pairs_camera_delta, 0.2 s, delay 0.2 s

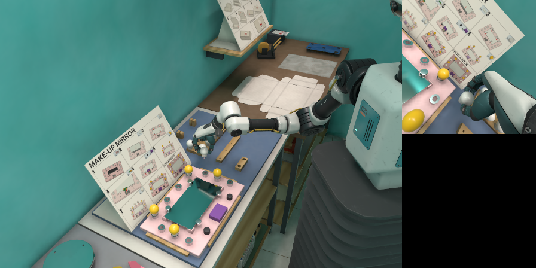R 14 68 1422, 3 80 60, -96 -15 25, 29, tips 15 25 125, 23 69 125, 6 69 125, -10 42 56, -22 42 51. Base. Camera 1024, -3 -80 -60

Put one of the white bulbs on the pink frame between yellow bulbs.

position x=+2 y=+50 z=-39 rotation rx=-0.7 ry=-5.2 rz=-3.4 grip=-15 thumb thumb_x=+1 thumb_y=+14 thumb_z=-3 index index_x=-1 index_y=-6 index_z=-1 middle middle_x=+0 middle_y=-8 middle_z=-2 ring ring_x=+0 ring_y=+0 ring_z=+0 little little_x=+0 little_y=+0 little_z=+0 | base forward=+0 left=+0 turn_left=+0.0
